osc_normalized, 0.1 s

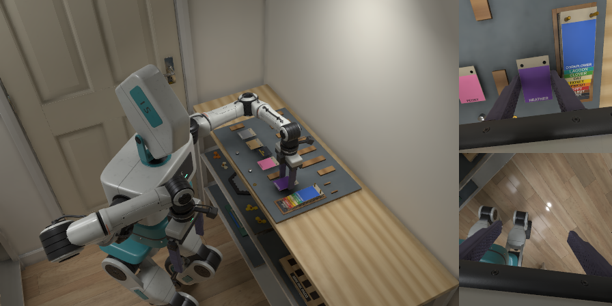R 297 -224 249, 0 0 -100, 0 -100 0, 128. L 435 332 51, 0 0 -100, 74 -67 0, 57. Base. Camera 726 -838 1308, -31 67 -68, 92 39 -3

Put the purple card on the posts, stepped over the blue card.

[0.000, 0.000, 0.000, 0.000, 0.000, 0.000, -1.00, 0.085, -0.027, 0.037, 0.000, 0.000, 0.000, 0.20, 0.000, 0.000, 0.000]
